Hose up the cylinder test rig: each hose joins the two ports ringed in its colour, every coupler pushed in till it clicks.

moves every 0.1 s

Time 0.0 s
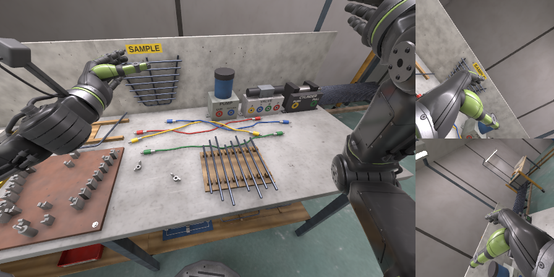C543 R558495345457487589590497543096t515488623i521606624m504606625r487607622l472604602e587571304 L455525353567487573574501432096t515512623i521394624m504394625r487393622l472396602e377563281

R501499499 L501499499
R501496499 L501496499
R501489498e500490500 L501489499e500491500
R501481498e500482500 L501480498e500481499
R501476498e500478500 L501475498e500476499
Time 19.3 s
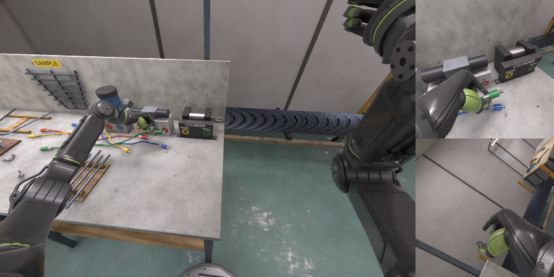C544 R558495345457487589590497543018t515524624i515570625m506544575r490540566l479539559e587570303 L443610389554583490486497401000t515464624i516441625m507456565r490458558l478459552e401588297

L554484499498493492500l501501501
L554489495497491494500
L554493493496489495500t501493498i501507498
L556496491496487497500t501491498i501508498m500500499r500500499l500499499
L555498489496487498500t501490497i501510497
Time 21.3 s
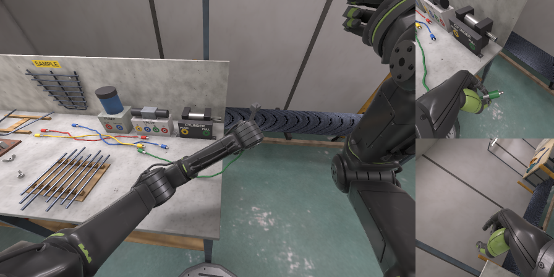C544 R558495345457487589590498543018t515524624i515570625m506544575r490540566l479539559e586570303 L540610363561574528573461445000t515463624i516441625m507456566r490458559l479459553e463594309

L461501503493482497500t502495499i500506498e475491511
L454502507493482497500t502493498i500507498r500500499e475499505
L453504510494482497500t502494498i501506498e477505500
L454507514495485498500e478506499
L455510518495488498500i501506498e477504499
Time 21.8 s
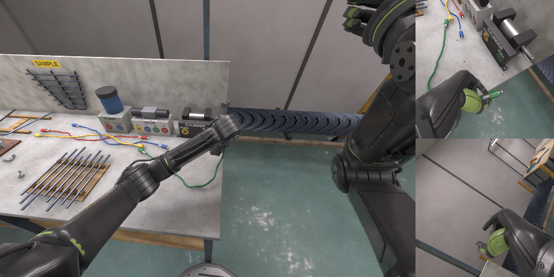C544 R558495345457487589590497543018t515524624i515570625m506544575r490540566l479539559e586570303 L517613368554575539584452475000t516464624i516441625m507456566r490458558l479459553e451593311

L457514522496490499500e479502499
L460516525497491500500e482500500
L468515522497494500500
L477511516498496500500
L488505508t500493498
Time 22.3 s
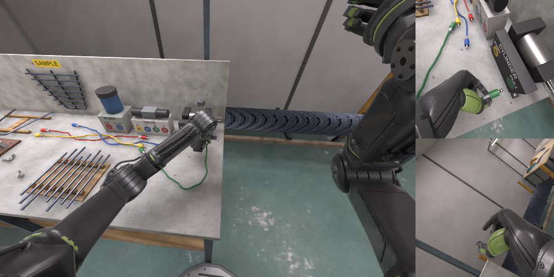C544 R558495345457487589590497543018t515524624i515570625m506544575r490540566l479539559e586570303 L499620380549577541586450490000t517464624i516441625m507456566r490458558l479459553e442594311

L497501502500499500500t500494499
hold
Lr500500501l500500501
hold
hold
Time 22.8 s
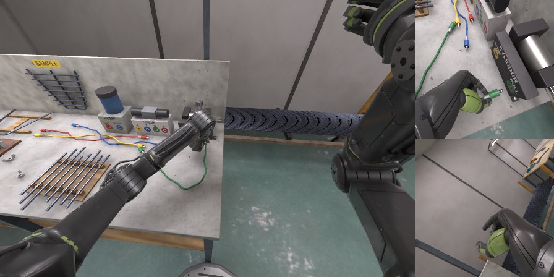C544 R558495345457487589590497543018t515524624i515570625m506544575r490540566l479539559e586570303 L498621381549577541586450491001t516464625i516441625m507456566r490458559l478459554e442594311

hold
L499498499
L498499499
hold
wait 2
L500498503
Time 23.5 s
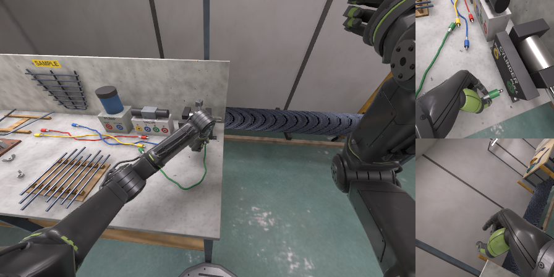C544 R558495345457487589590497543018t515524624i515570625m506544575r490540566l479539559e586570303 L498621381549577541586450491001t516464625i516441625m507456566r490458559l478459554e442594311

L501498508
L501498511
L501498510
L500498508
L500498505
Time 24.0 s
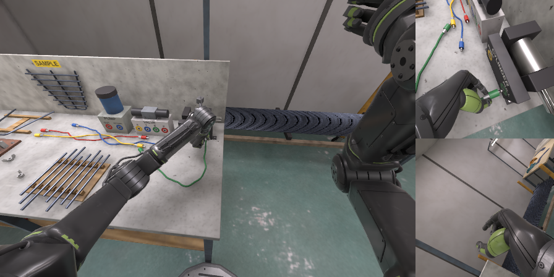C544 R558495345457487589590497543018t515524624i515570625m506544575r490540566l479539559e586570303 L498621386549577541586450491001t516464625i516441625m507456566r490458559l478459554e445591312

L500498503
L500499502
hold
Lt501493498
Lt501492498i501508498r500500499l500500499
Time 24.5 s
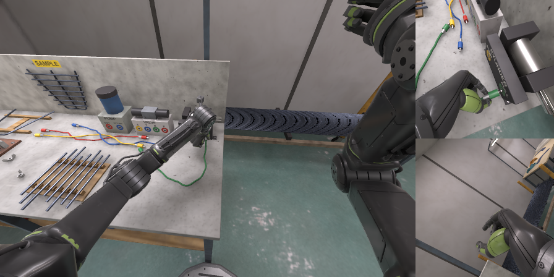C544 R558495345457487589590497543018t515524624i515570625m506544575r490540566l479539559e586570303 L499621387549577541586450491000t515464625i516441625m507456566r490458559l478459554e445591313

Lt501490497i501509497m500499499r500500498l500499498
Lt502489497i502510497m500499498
Lt502489496i502512496r500499498
Lt502487495i502513495m500500498
hold
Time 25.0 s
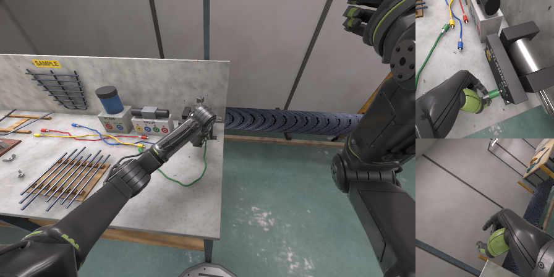C544 R558495345457487589590497543018t515524624i515570625m506544575r490540566l479539559e586570303 L499621387549577541586450491000t515463624i516441625m507455563r490457557l478459552e445591313

Lt502488496r500500499l500500499
L499498498
L499499496
L498501496t501489497i502510497
L498501497t501493498i501506498
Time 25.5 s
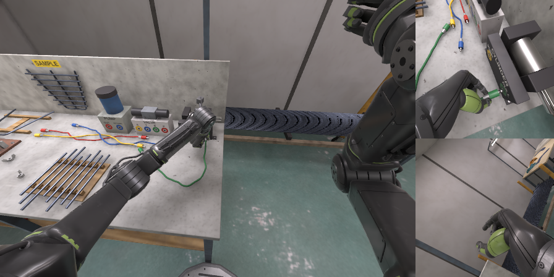C544 R558495345457487589590497543018t515524624i515570625m506544575r490540566l479539559e586570303 L498621386549577541586450491000t515463624i516441625m507455563r490457556l478459551e445591312

L498500499t501494499i501505499m500500501r500500501l501500501
L499499501m500500502l501500502
L499499502r500501502
L500499502m500500502
hold
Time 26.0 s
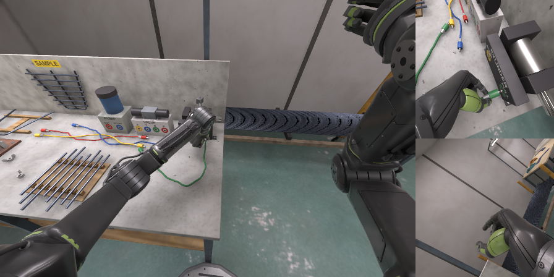C544 R558495345457487589590497543018t515524624i515570625m506544575r490540566l479539559e586570303 L498622387549577541586450491001t516463625i516440626m507455565r490458558l479459552e445591312

hold
hold
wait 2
L498497500t500491497i501510497
L498497502t501489496i502512496m500500499r500499499
L499497504t501488496i502513496m500500498l500500499
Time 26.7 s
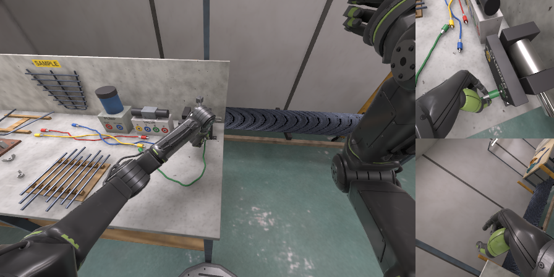C544 R558495345457487589590497543018t515524624i515570625m506544575r490540566l479539559e586570303 L498621388549577541586450491000t515463625i516441626m507455565r490458558l479459552e445591313

L500498504500499500500r500499498
L501497504500498500500t503486495i503516494
L502497505499497500500t503483494i503518493m500500499
L503497507498496500500t504481493i504521492
L505496508497495500500t504478491i504523490
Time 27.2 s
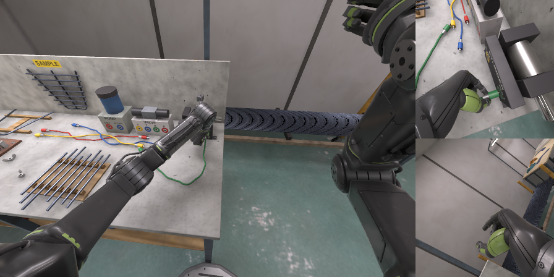C543 R558495345457487589590497543018t515524624i515570625m506544575r490540566l479539559e586570304 L498621390547578541587450496000t514462624i516441626m507455563r490457556l478459551e449588314

L505495509499495500500t505476490i505525489
L506494511500497500500t504475489i504526488
L506494512i505527488
L507494514t505477490
hold
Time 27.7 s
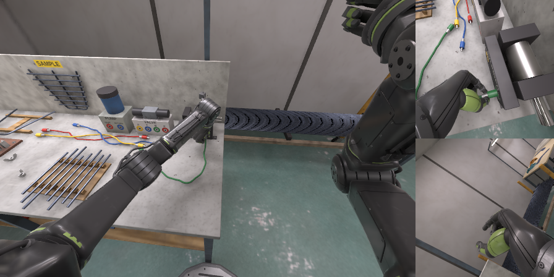C543 R558495346457487589590497543018t515524624i515570625m506544575r490540566l479539559e587570304 L500621393544581539587451504000t512458623i515437626m507455563r490457556l478459551e455584317

hold
hold
L502495506
L500497502
L499498499504503499500
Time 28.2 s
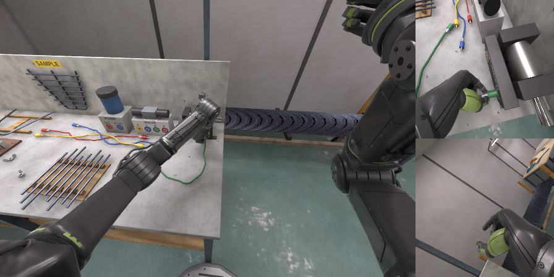C543 R558495346457487589590497543018t515524624i515570625m506544575r490540566l479539559e586570304 L499621392544580540587451503000t513457623i515437626m507455563r490457556l478459551e454585316

L497499496505505499500
L496500496505507499500
L495500496505507499500
Li504527488l500499499
L498499498501502500500
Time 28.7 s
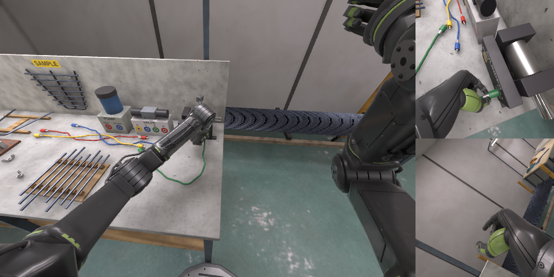C544 R558495345457487589590497543018t515524624i515570625m506544575r490540566l479539559e586570303 L498621390549577541586450492000t516460624i517440626m507455563r490457556l478458551e447590313

Lt501475489i503525489
hold
hold
L498498499
L498497498
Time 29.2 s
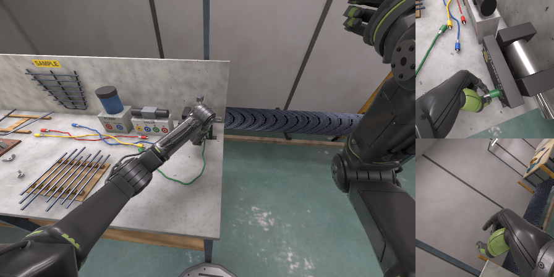C544 R558495345457487589590497543018t515524624i515570625m506544575r490540566l479539559e586570303 L498621390549577541586450491000t517461624i520440626m507455563r490457556l478458551e447590313

hold
hold
hold
Lt499474488i500525489
L499498498e497497501
L499498497
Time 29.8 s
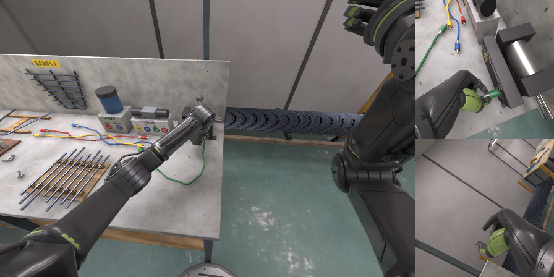C544 R558495345457487589590497543018t515524624i515570625m506544575r490540566l479539559e586570303 L498621390549577541586450491000t516460624i518440626m507455563r490457556l478458551e446590313

hold
hold
hold
R496511499498499499500 L498498497t500487495i501513496
R494524501495499497500 Lt499500500i500501500
R491536504493499496500 Lt500502500i500498500
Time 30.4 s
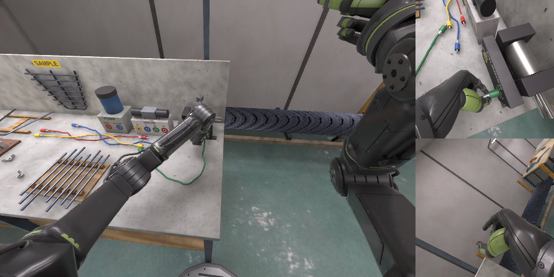C544 R557500345456491589590497544018t515524624i515570625m506544575r490540566l479539559e586574302 L498621390549577541586450491000t516461624i517439627m507455563r490457556l478458551e446589313

R490544505492498495500e505529486 L498497496t500504500i500496500
R489548506491498494500e507530483 L497490489503504500500t500511500i499491499m500501503r500501502l500501501
R489549507490498494500e506528483 L495480481506508499500t500512500i499493499m500501506r500502504l501503503
R488549506490498495500e504527483 L486471475507511499500t499509500i498497499r500501503l501502506
R488549506490498495500e504527481 L475467472508513499500m499500506r500501506l500501504
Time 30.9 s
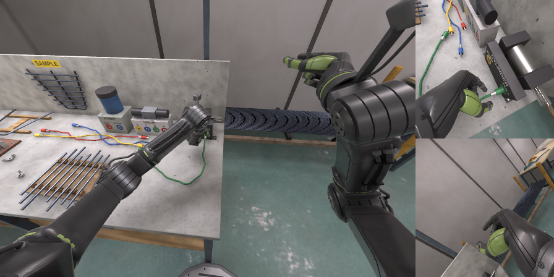C544 R552527349453510588588497548018t515524624i515570625m506544575r490540566l479539559e589589294 L495613383553574542585451479015t515473624i516431625m507456568r490459559l479460554e436592311

R488548506490497494500e503525481 L465468475509515500500i499502500m499500506l500500502
R488548506490497494500e503522481 L457473481508514500500m500500502r500501505l500500502
R489549507490498494500e503521481 L451478486507512499500m500500502r500500502
R490549507490498495500e502518481 L449479489507511499500m500500502r500500502
R489550507490498495500e502517482 L448479489506511500500l500500502
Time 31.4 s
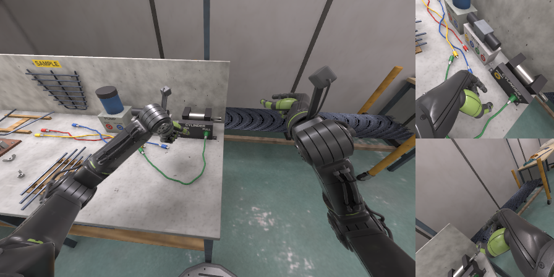C544 R546555353451531582585497552018t515524624i515570625m506544575r490540566l479539559e591601284 L473600373563567539576456453015t515474624i515432626m506457573r490460565l478460557e408591301

R489549506490498494500e501515484 L448479488506510500500
R490549506490498494500e500514485 L447479488506510499500
R490548506491498495500e499512487 L448480489506510499500
R490549506490498495500e498511489 L448480489506510499500l501501501
R490549507490498494500e498509491 L451480489506509500500
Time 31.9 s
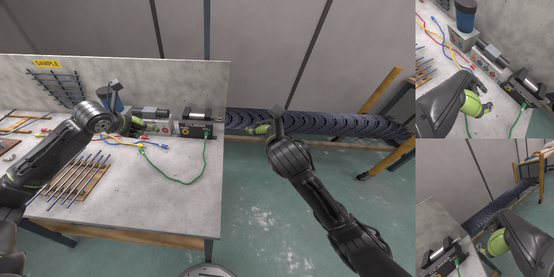C543 R540582357452550572583498556018t515524624i515570625m506544575r490540566l479539559e591608276 L445589367571563533565462435015t515474624i515433626m506457574r490460566l478460559e383581280

R490548507491498495500 L460482491505507500500
R491546506491498495500 L470486494504506500500
R493539505492498496500 L484492496
R495528503494499497500
R497514501e499500500
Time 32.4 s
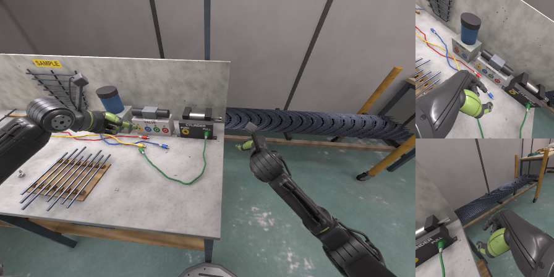C543 R536605360455564562581500559018t515524624i515570625m506544575r490540566l479539559e588612273 L432583365573561531559466427015t515474624i515433626m506457574r490460566l479461560e374571269

Re502498501
hold
hold
R501499499
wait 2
L502499499
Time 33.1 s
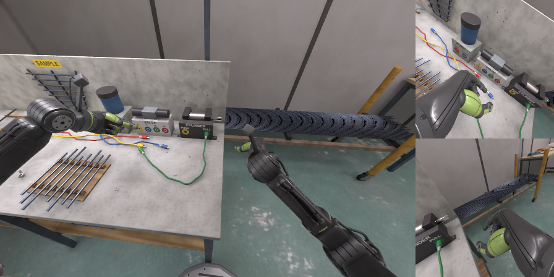C543 R535606360455564562581500558018t515524624i515570625m506544575r490540566l479539559e588612273 L432584365573561531559466427015t515474624i515433626m506457574r490460566l479461560e374571269

hold
hold
hold
B500502500
B499508500
B498516500
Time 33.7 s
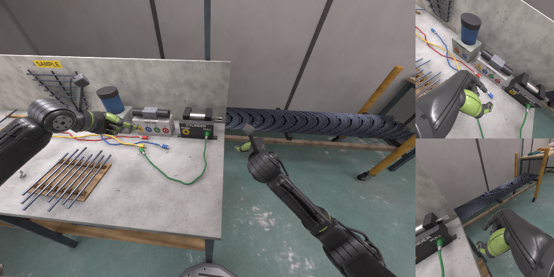C543 R535606360455564562581501558018t515524624i515570625m506544575r490540566l479539559e588612273 L431583365573561531559466427015t515474624i515433626m506457574r490460566l479461560e374571269

B497525500
R497498499500499499500 B497532500
B496540500
B495546499
B495551499
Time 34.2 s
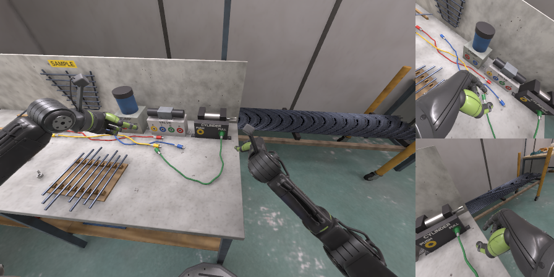C544 R535606360455564562581500559018t515524624i515570625m506544575r490540566l479539559e591612273 L432584365573561531559466427015t515474624i515433626m506457574r490460566l479461560e376571269

B494556500
B494559500
B494560499
B494562499
B493561500
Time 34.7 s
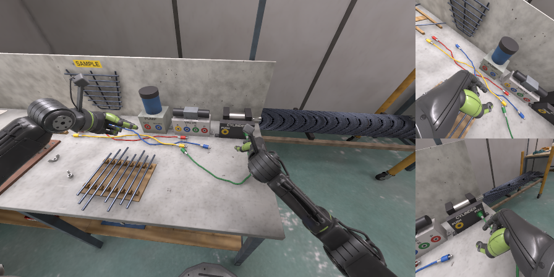C543 R535606361455564562581500559018t515524624i515570625m506544575r490540566l479539559e592612273 L432584365573561531559466427015t515474624i515433626m506457574r490460566l479461560e378571269

B493559500
B494556500
B495553499
B495548499
B495542500
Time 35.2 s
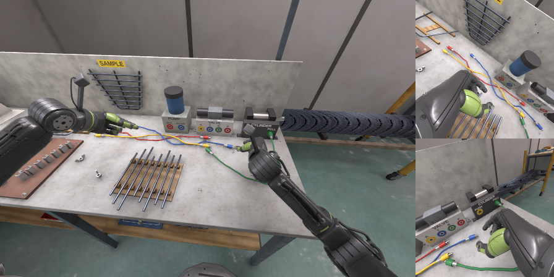C544 R536606361455565562581500559018t515524624i515570625m506544575r490540566l479539559e592612273 L432584365573561531559466427015t515474624i515433626m506457574r490460566l479461560e377571269

B496534500
B497527500
B498519500
B499510500
hold
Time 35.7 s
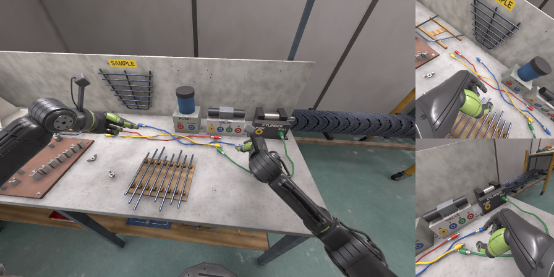C543 R536606361455565562581500559018t515524624i515570625m506544575r490540566l479539559e590612273 L433584365573561531559466427015t515474624i515433626m506457574r490460566l479461560e376572269

hold
hold
hold
hold
hold
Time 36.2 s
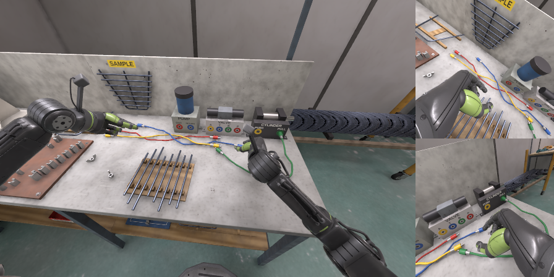C543 R535606361455564562581500559018t515524624i515570625m506544575r490540566l479539559e589612273 L432584365573561531559466427015t515474624i515433626m506457574r490460566l479461560e374571269

hold
hold
hold
hold
R493509504498499499500t500503500i500497500
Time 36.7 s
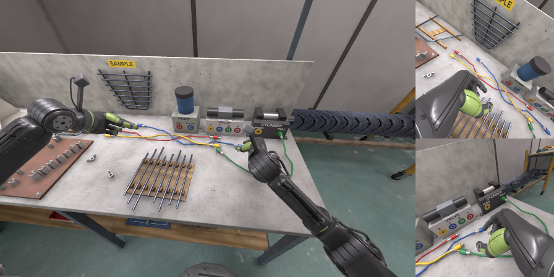C543 R535607361455565561581500559018t515524624i515570625m506544575r490540566l479539559e588612273 L432584365573561531559466427015t515474624i515433626m506457574r490460566l479461560e374571269

R484521510497497497500t501515497i502486496m500500498r500500498l500500499
R477530515495495496500t500506499i500494499m500500499r500500499l499500500
R474534517494495495500t501517495i502484495m500500497r500500497l500500498
R477530515495496496500t499493502i498507502m500500501r500500501l500500501e482499513
R483522511496497497500
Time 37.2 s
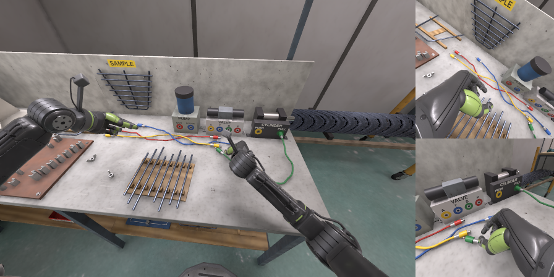C544 R523623369456573552576500565003t516534622i516560624m506543573r490540565l479539559e580612278 L432584365573561531559466427015t515474624i515433626m506457574r490460566l479461560e375571269

R492511505498498498500t499489503
hold
hold
R501499499
hold
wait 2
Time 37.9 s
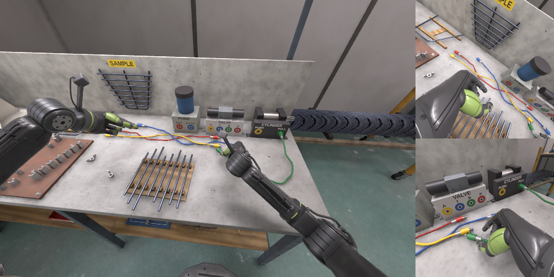C543 R522625370456574550575500566014t515526624i515567625m506544574r490540566l478539560e578612279 L432583365573561531559466427015t515474624i515433626m506457574r490460566l479461560e374571269

hold
hold
R501498498
R502498498
R502498498
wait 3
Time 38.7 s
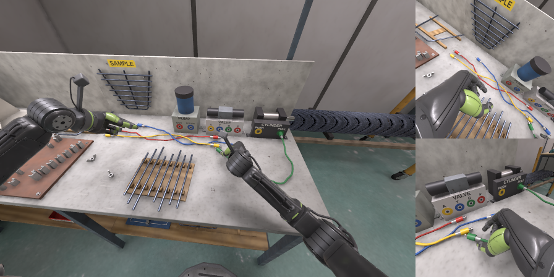C543 R522624369456574550575500566014t515526624i515567625m506544574r490540566l478539560e578612279 L432583365573561531559466427015t515474624i515433626m506457574r490460566l479461560e374571269

R497506503499501502500
R494513506498502503500t500505500i500496500
R494515505498502502500
R496513503t500505500i500496500
R498507502t500504500i500496500
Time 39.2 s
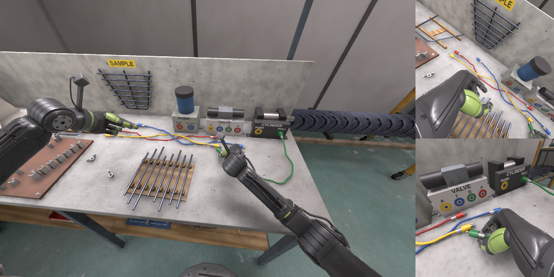C544 R519631372455575549577504564007t515531624i515563625m506543574r490540566l478539560e574613279 L432584365573561531559466427015t515474624i515433626m506457574r490460566l479461560e375571269

Rt500504500i501496500
Rt500504500i501496500
Rt500504500i501495500
Rt500504500i500496500
Rt500501499i500499499
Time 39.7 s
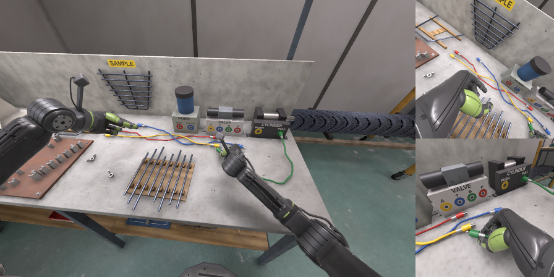C543 R519631372455574549577504564001t515535625i516559626m506543574r490540566l478539560e574613279 L432583365573561531559466427015t515474624i515433626m506457574r490460566l479461560e374571269

Rt500506498i500495498m500500499r500500499l500500499
Rt500507498i501494498m500500497r500500497l501500497
Rt500505499i500496499
Ri501495499m500500497r500500497
Rm500500497r500500497l500500498
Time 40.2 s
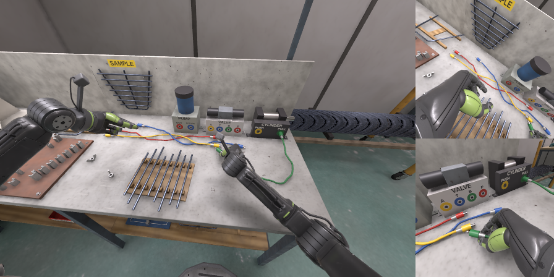C543 R519631372455574549577504564001t515535624i516558625m506544571r490540563l479539557e574613279 L432583365573561531559466427015t515474624i515433626m506457574r490460566l479461560e374571269

R500499500m500500497l500500498
hold
Rt500505498m500500497r500501498l500501498
hold
hold
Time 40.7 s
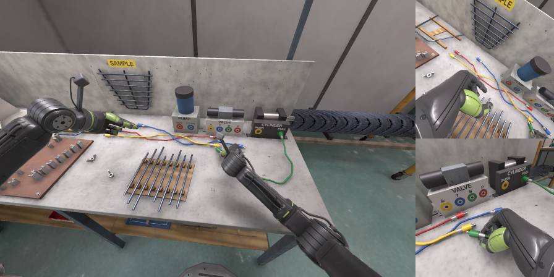C543 R519631373455575549577504564001t515535624i516558625m506544567r490541560l479540554e573613280 L432583365573561531559466427015t515474624i515433626m506457574r490460566l479461560e374571269

R501490492
R502482486500501501500
R507477485500504503500e505498499
R511478488499507504500
R513483495497510506500t500506499r500501499
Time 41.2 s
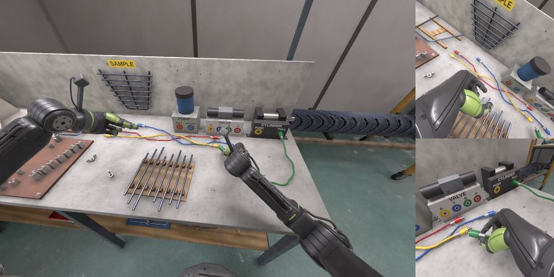C543 R522622367456573552581508558001t515535624i516558626m506544567r490541559l479540554e575613279 L432584365573561531559466427015t515474624i515433626m506457574r490460566l479461560e374571269

R512492501496513508500t500505499m500500499
R513497507497515509500t501506499i501494498l500501499
R515499510497515509500t500505498i500495498r499501499
R515498512496515509500
R513496512496515509500
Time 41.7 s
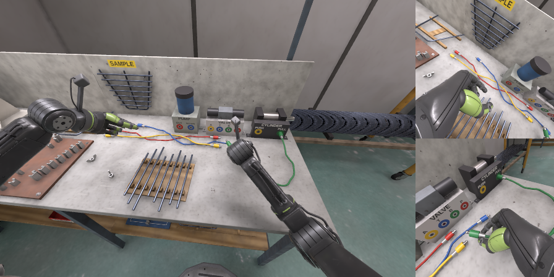C544 R529621372459570558591526533001t515535624i516558625m506544566r490542558l478541553e570613281 L432584365573561531559466427015t515474624i515433626m506457574r490460566l479461560e374571269

R509493514497514509500t501505499e487491514
R506490517497514509500
R501489517497515509500
R495491516496515508500
R493499514496514508500e481484517
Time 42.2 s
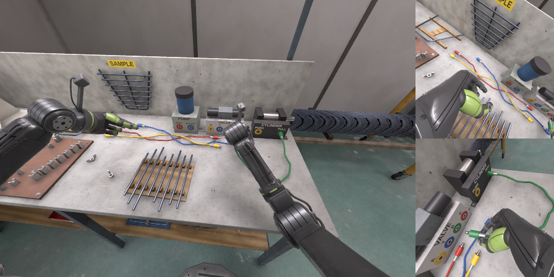C544 R530617382464568564591542506001t515535624i516558625m506544566r490542558l478541553e560607289 L432584365573561531559466427015t515474624i515433626m506457574r490460566l479461560e374571269

R495507513497513508500e489485515
R498512510498511507500e494489510
R499510506499508505500e495493507
R500505502499504502500
R500501500
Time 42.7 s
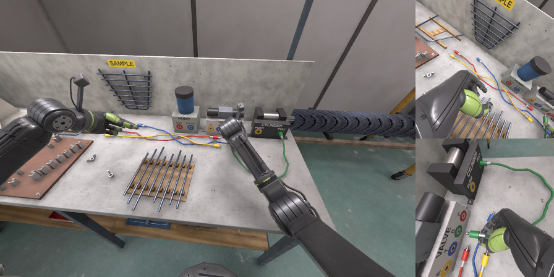C544 R529622386468567567586550491001t515535624i516558625m506544566r490542558l478541553e556602293 L432584364573561531559466427015t515474624i515433626m506457574r490460566l479461560e374571268

hold
Rr500500501
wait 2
R502499503
R502499508e502491507
R502498511e503487510
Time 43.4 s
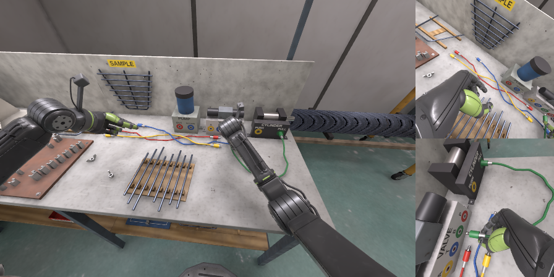C544 R529622388468567567586550492001t515535624i516558625m506544566r490542559l478541553e556601295 L432584365573561531559466427015t515474624i515433626m506457574r490460566l479461560e374571269

R503498511e502488509
R502499508e501490507
R502499505e502492506
R501498503e503492505
R501498502e502494504
